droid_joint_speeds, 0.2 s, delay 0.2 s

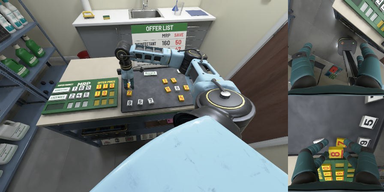R joints 70 53 -70 101 -101 96 80, 481 -243 75, -1 0 -100, -82 57 0, 35, tips 19 -25 131, 19 26 131, -19 26 131, -19 -26 131. L joints 133 52 -116 94 -64 97 -52, 472 272 277, 0 0 -100, 0 -100 0, 112, tips 19 66 131, 19 -66 131, -19 -66 131, -19 66 131. Torso joints 718. Base. Head -40 54. Camera 110 -47 528, 44 -37 -81, -64 -77 0

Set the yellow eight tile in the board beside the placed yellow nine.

[0.05, -0.57, -0.09, -0.51, -0.13, -0.05, 0.06, 0.69, 0.000, 0.000, 0.000, 0.000, 0.000, 0.000, 0.000, 0.000, 0.000, 0.000, 0.005, 0.002, 0.00, 0.00, 0.00, 0.01, 0.00, 0.00, 0.01, 0.00, 0.000, 0.000, 0.000, 0.000, 0.000, 0.000, 0.000, 0.000, 0.000, 0.000, 0.000, 0.000, 0.000, 0.000, 0.000, 0.00, 0.00, 0.00]
